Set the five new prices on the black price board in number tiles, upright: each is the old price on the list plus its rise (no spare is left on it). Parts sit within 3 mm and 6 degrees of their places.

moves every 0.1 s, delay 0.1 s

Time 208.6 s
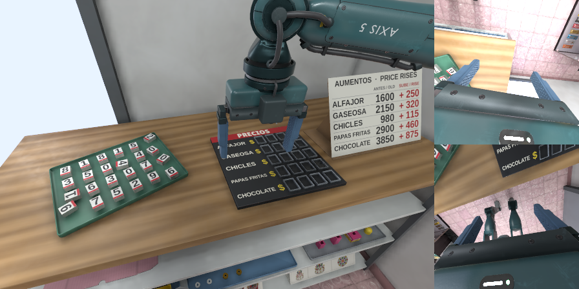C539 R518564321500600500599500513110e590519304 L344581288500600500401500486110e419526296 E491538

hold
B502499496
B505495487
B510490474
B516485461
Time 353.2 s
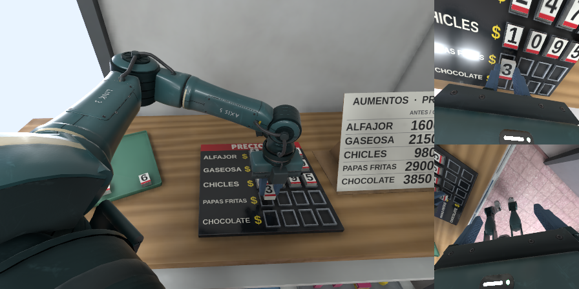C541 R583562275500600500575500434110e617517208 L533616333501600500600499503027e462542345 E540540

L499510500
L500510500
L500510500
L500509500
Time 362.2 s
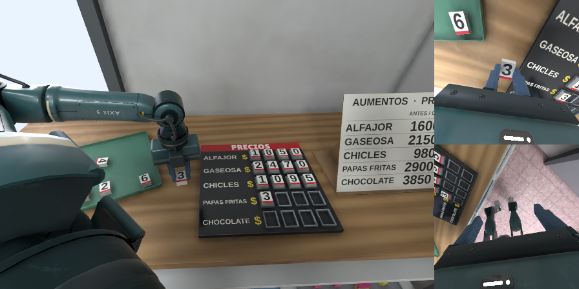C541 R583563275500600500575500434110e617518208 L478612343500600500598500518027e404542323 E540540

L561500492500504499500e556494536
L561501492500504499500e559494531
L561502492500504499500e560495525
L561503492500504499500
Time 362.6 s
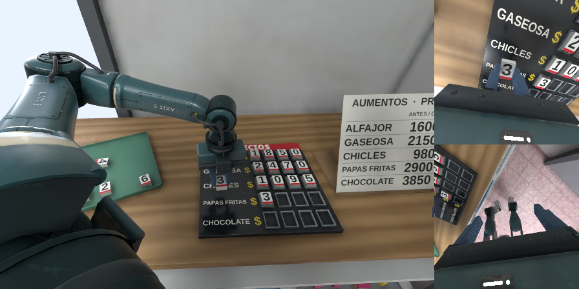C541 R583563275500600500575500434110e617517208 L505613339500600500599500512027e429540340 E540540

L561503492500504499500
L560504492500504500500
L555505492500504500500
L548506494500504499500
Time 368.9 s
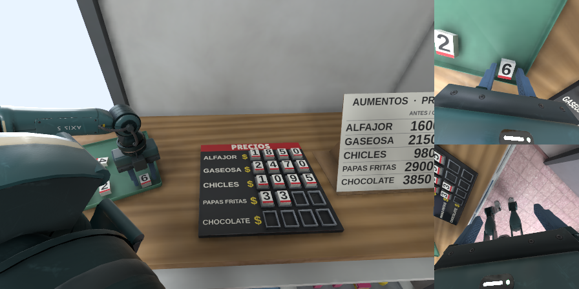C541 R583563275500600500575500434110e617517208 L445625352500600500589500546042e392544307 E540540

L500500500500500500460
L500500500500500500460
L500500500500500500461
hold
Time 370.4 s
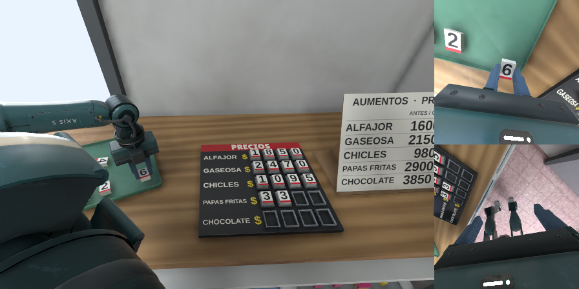C541 R583562275500600500575500434110e617517208 L447618352500600500589500546027e391544306 E540540

L549490493500506500500
L558491491500507500500
L561493490500507500500
L562496490500507499500e542495543
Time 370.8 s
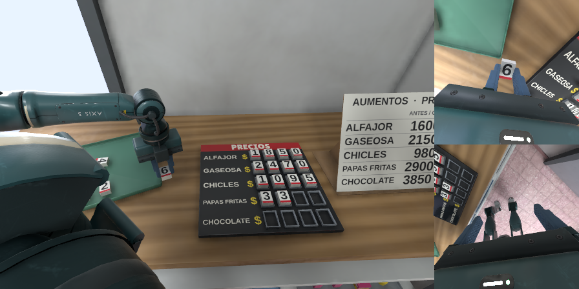C541 R583563275500600500575500434110e617517208 L466614349500600501592500539027e400543318 E540540

Re500499500 L562498490499507499500e548492540
L561498491499507499500e552492536
L562498491500507500500e555495532
L562499490500507500500e560496527
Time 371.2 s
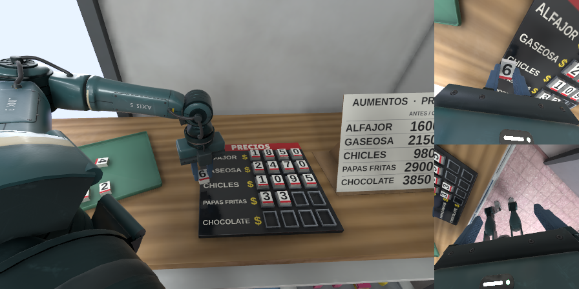C541 R583563275500600500575500434110e617517208 L493612344500600500596500528027e421540336 E540540

L562499490500507499500e559496520
L561499490500508499500e560497515
L561499490500508499500e560500509
L562502490500507499500e560502504
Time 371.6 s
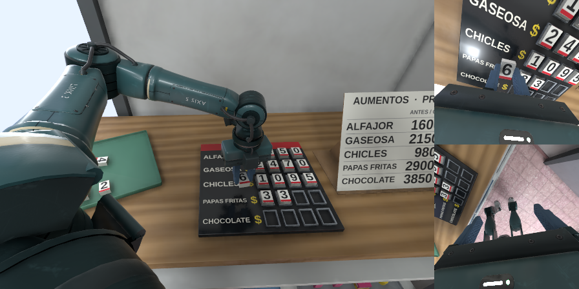C541 R583563274500600500575500434110e617517208 L520612340499600500598501517027e448539345 E540540

L560506490500507500500e561504498
L556506492500507499500e555504494
L549507493500506499500e546508492
L535508495501504499500
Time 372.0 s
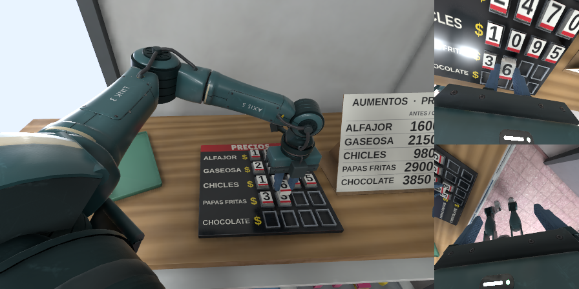C541 R583563274500600500575500434110e617517208 L546614335500600500600500507027e474540344 E540540

L520509497
L508506500
L502502501500501500500
hold
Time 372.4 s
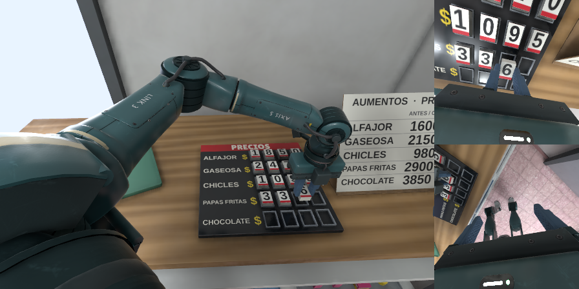C541 R583563275500600500575500434110e617517208 L557617334500600500600500503027e485543341 E540540

hold
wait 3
L500500501
hold
hold
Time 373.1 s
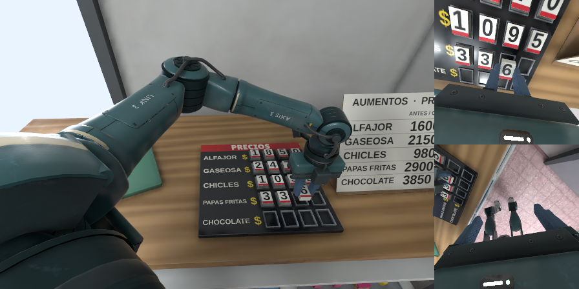C541 R583563275500600500575500434110e617517208 L557617334500600500600500502027e485543341 E540540

hold
L498503501500499500500
L498506501
L499509501500499500500
L500510500
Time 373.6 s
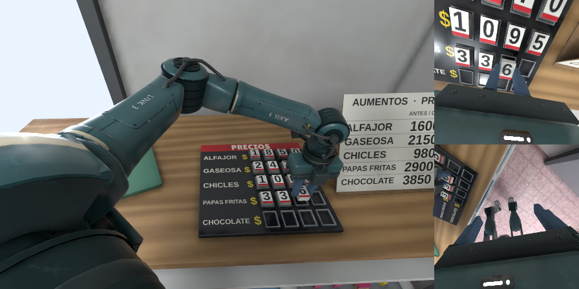C541 R583563275500600500575500434110e617517208 L556618334500600500600500503027e485544341 E540540

L500509499
L500508500
L500507500
L499506500
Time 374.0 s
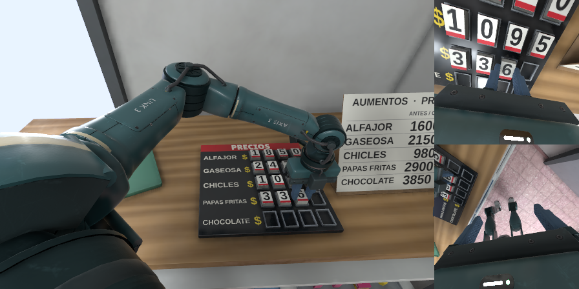C541 R583563275500600500575500434110e617517208 L556622334500600500600500504027e485546341 E540540

L499503500
hold
hold
L499502500500500500510
L499500500500500500509
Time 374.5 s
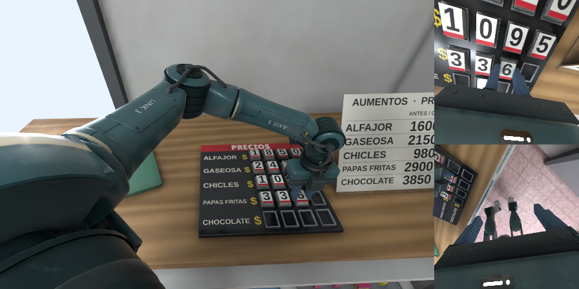C541 R583563275500600501575500434110e617517208 L556623334500600501600500504027e485546341 E540540

hold
L500498500
L500495500
L500490500
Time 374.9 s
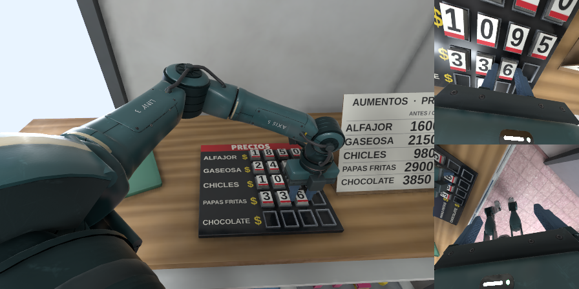C541 R583563275500600500575500434110e617517208 L556623334500600501600500504036e485546341 E540540

L501485500
L499483501
L492487502500502500500
L483491503500504500516
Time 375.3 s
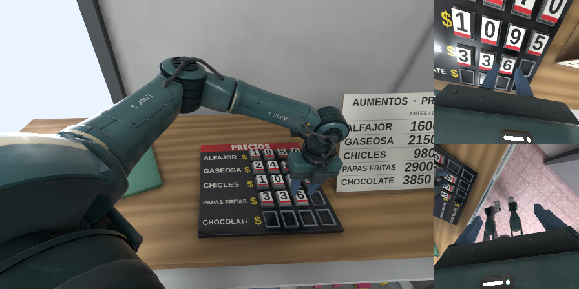C541 R583563275500600500575500434110e617517208 L556616335500600501600500503036e484543341 E540540

L467494507500507500500
L452494510500510500500
L443494512500512500500
L440494512500512501500
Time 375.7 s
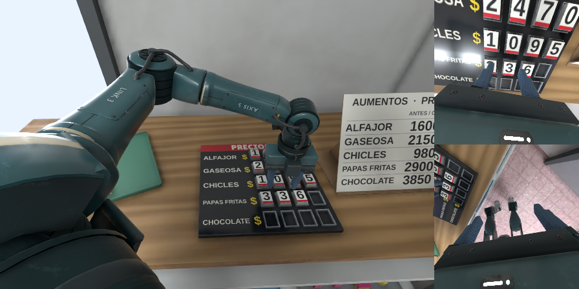C541 R583563275500600500575500434110e617517208 L539613338501600501600499491052e470541345 E540540

L439495512500513501500e440493496
L439495513500513501500
L438497513500513501500
L438499513500513501500
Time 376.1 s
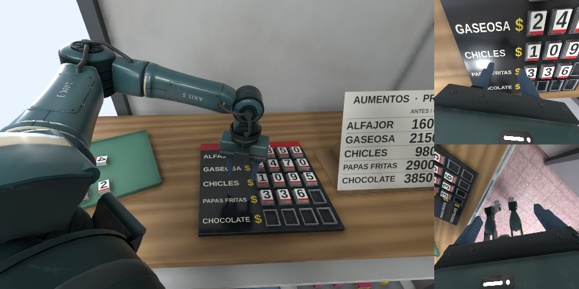C541 R583561275500600501575501434110e617517208 L513609344501600501596499472052e443537344 E540540

L438500512500513501500e444504476
L439500513500513501500e445503470
L439501513500513501500e450504467
L439501513500513501500
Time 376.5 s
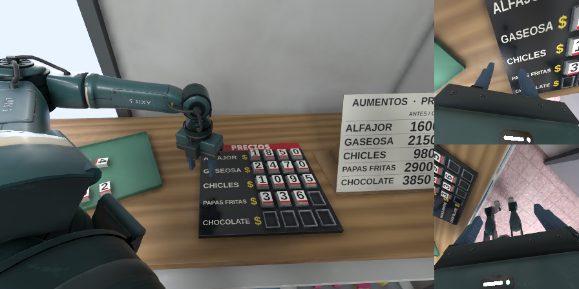C541 R583563275500600500575500434110e617517208 L486611349501600500589499454052e417540333 E540540

L439499513500513501500
L438500512500513501500
L438500512500513501500
L439500513501513501500e476509463
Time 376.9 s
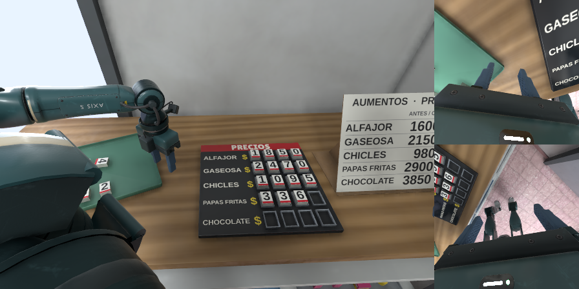C541 R583563275500600500575500434110e617518208 L459611355501600500578499437052e398543317 E540540

L439501513501513501500
L439501512500513501500
L439502512500513501500
L439504513500513500500e492505480
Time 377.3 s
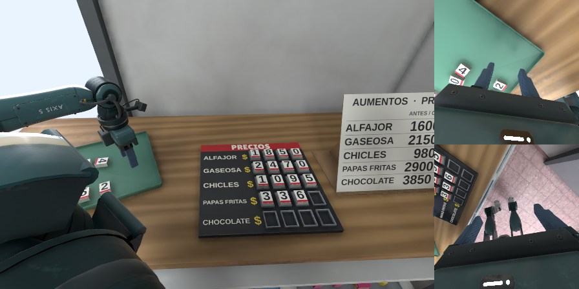C541 R583563275500600500575500434110e617517208 L432611360500600500564500423052e389546302 E540540

L439506512500513501500
L440506512500513501500
L445506511500512501500
L452506510501511501500e500502501
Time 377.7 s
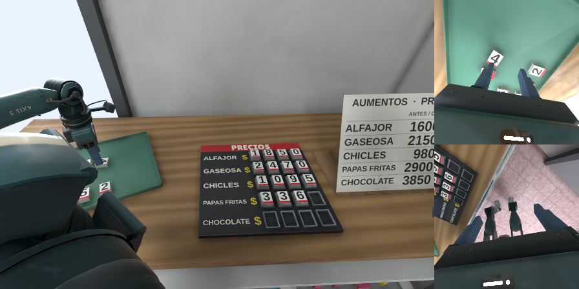C541 R583563275500600501575500434110e617518208 L405614366501600499548499412052e386547295 E540540

L465507507501508501500e500504500
L479506505500505501500
L491503503
hold
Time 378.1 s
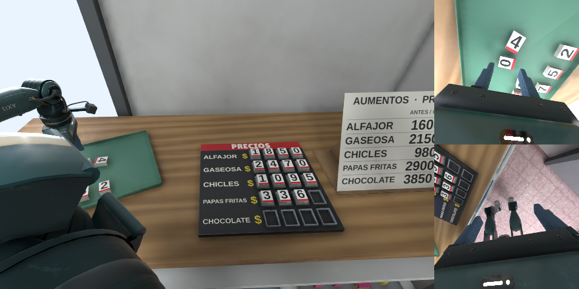C541 R583562275500600501575500434110e617517208 L392615369500600499539499408052e386546296 E540540

hold
hold
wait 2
L501500499
hold
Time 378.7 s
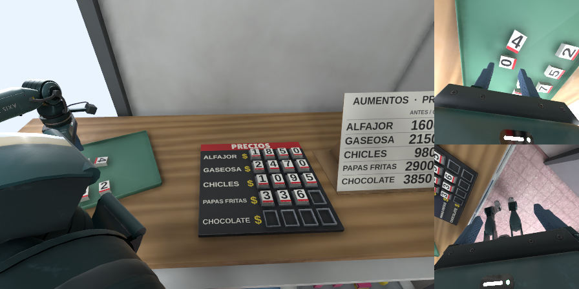C541 R583562275500600500575500434110e617517208 L392616369500600500539500408052e387546296 E540540

hold
hold
L502506500
L502511500500501499500
L502514501
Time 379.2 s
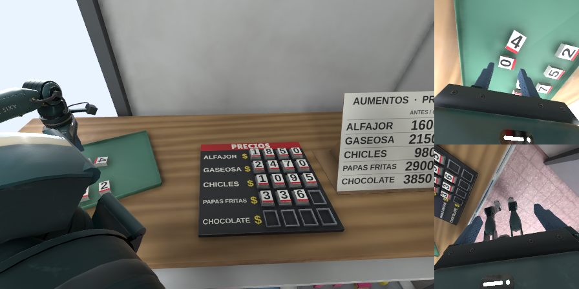C541 R583562275500600500575500434110e617517208 L392617369500600500539500408052e386546296 E540540

L500515501
L500513500
L500510500
L500507500
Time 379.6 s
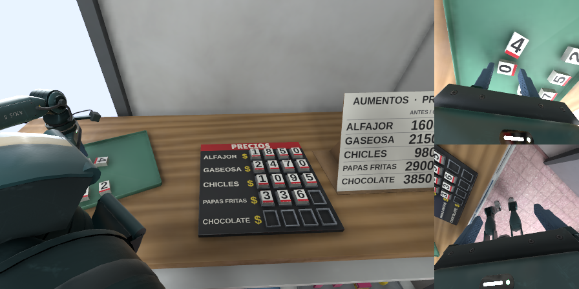C541 R583562275500600500575500434110e617517208 L393623369501600499538499408052e387546298 E540540

L500504500
L500502500
hold
hold
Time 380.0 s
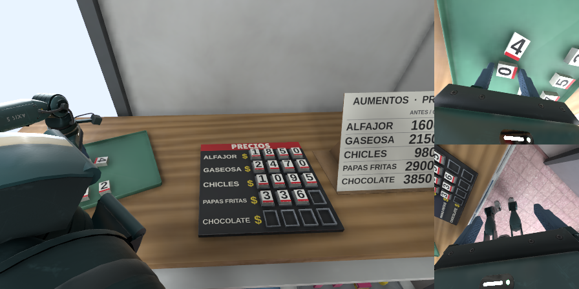C541 R583562275500600500575500434110e617517208 L393625369501600500538499408052e387546298 E540540

L500500500500500500460
L500500500500500500460
L500500500500500500460
L500500500500500500462
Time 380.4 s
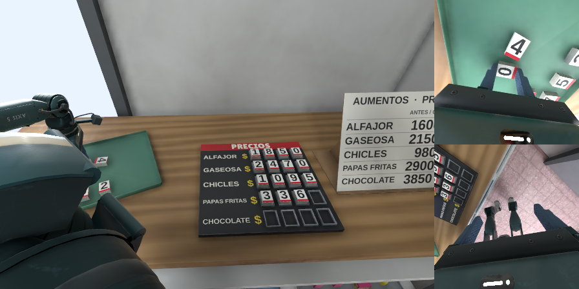C541 R583562275500600500575500434110e617517208 L393625369501600500538499408038e387546298 E540540

hold
hold
L500495500
L500489500
L500485499e498501494
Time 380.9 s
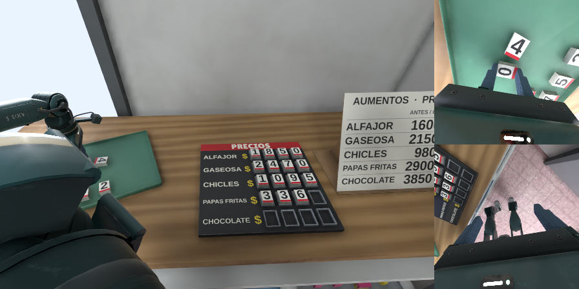C541 R583562275500600500575500434110e617517208 L393623369501600500538499408037e387546298 E540540

L501484499e498501494
L508487499e499500496
L518491497500501501500e499500496
L536493494500502500500
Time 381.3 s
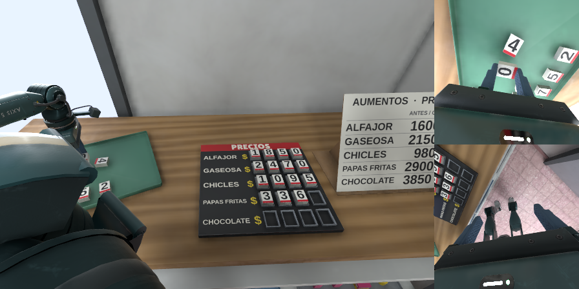C541 R583563275500600500575500434110e617518208 L395618368501600500538500408037e387548296 E540540

L551494491500503500500
L561493489500504500500
L564493488499504499500e505501512
L565494488499504499500
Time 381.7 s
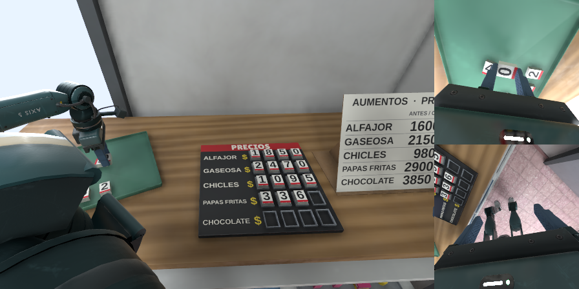C541 R583563275500600500575500434110e617518208 L418615364500600500533500406037e387546297 E540540

L566495489500504499500
L566497488500504500500
L566497488500504499500
L565499488500504499500
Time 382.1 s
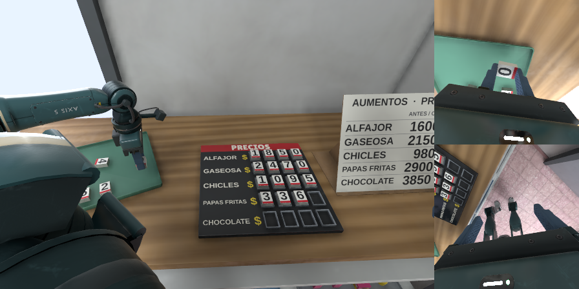C541 R583563275500600500575500434110e617518208 L447613358499600500527500404037e392545307 E540540

L565499488499504499500
L566499488499504499500
L566499488500504499500
Re500500499 L565499488500504500500e547493538
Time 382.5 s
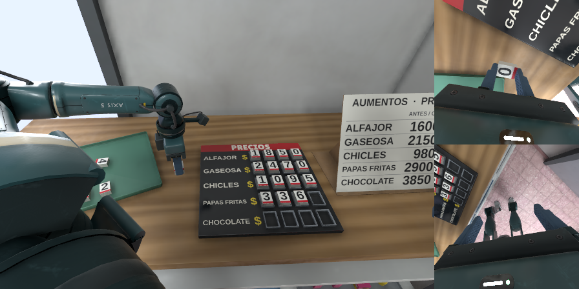C541 R583563275500600500575500434110e617518208 L475613353500600499522499402037e405542324 E540540

L565499488500504500500e554492536
L565499488500503499500e555492530
L565500487500504499500
L565499488500504499500
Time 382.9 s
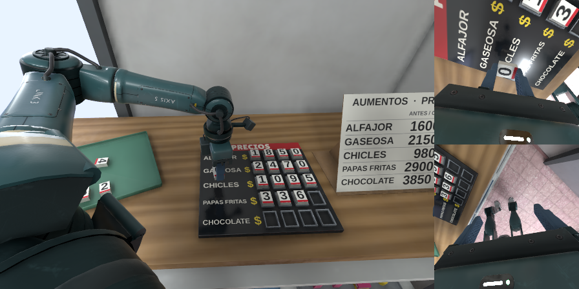C541 R583563275500600500575500434110e617517208 L504612347500600500516500401037e429539339 E540540

L565499488500504499500
L565501488500504500500
L565503488500504500500
L565505488500504499500e564503496
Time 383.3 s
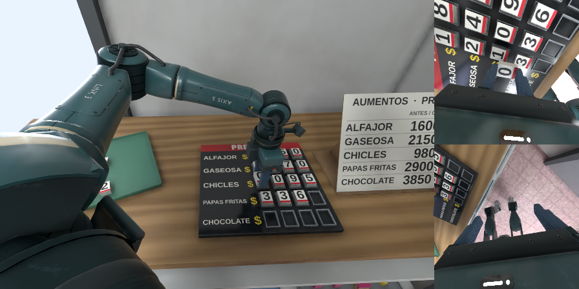C541 R583563275500600500575500434110e617517208 L533613342499600500510500401037e457539345 E540540

L564505488500504499500
L559505490500504499500
L551506491500503499500
L536506494501502499500
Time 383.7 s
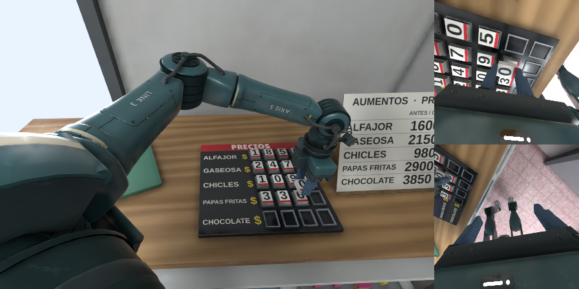C541 R583562275500600500575500434110e617517208 L559615337500600499504499400037e484541341 E540540

L522506497
L510504500
L502501501500501500500
hold
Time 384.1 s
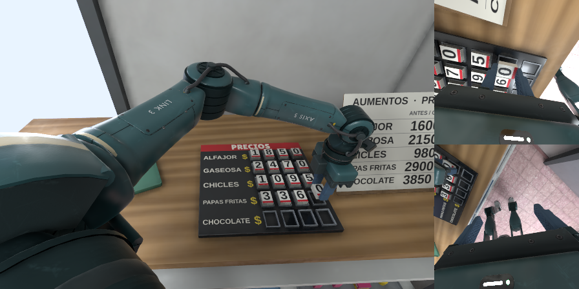C541 R583562275500600500575500434110e617517208 L568617335500600500503500400037e495544336 E540540

hold
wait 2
L501504500
L502507500
L501509499
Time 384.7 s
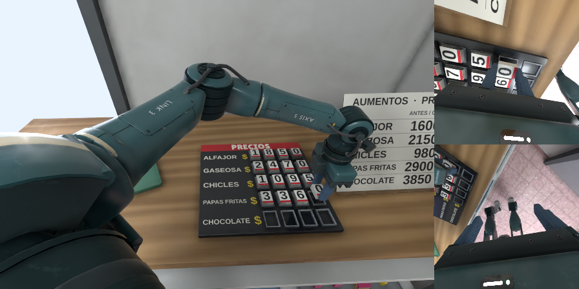C541 R583562275500600500575500434110e617517208 L568618335500600500502500400037e496544336 E540540

L500509500
L500509500
L501508500
L500507500
